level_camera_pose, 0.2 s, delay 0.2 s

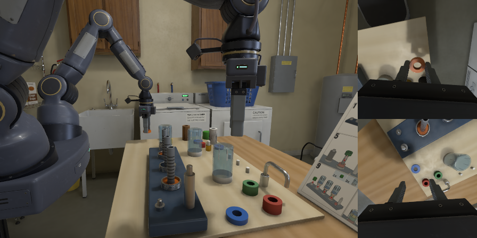R 112 76 358, 0 100 0, 23 0 97, 57. L -158 210 900, 0 100 0, 5 0 100, 37. Base. Camera 280, 0 17 99, 100 0 0
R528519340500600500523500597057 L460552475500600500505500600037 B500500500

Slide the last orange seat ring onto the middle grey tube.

L466531458505600499508500600027
